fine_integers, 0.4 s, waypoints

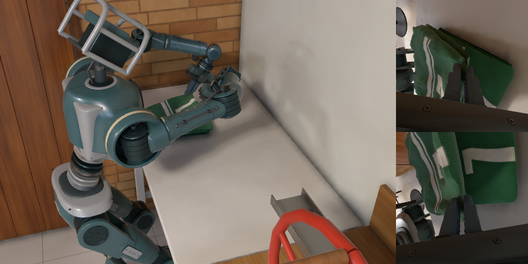R 438 104 914, -43 40 -81, 83 -17 -53, 8. L 468 255 914, -53 12 -84, 82 -17 -54, 6. Base. Camera -314 -1277 1863, 39 73 -56, 88 -48 -1
43848,10412,91414,-20216,-14987,1521,786,46844,25540,91369,-20587,-16751,4837,636,0,0,0

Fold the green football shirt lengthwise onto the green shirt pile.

45944,10041,89348,-19986,-14683,1833,778,48925,25154,89367,-20304,-16491,5238,418,-4,-7,-1
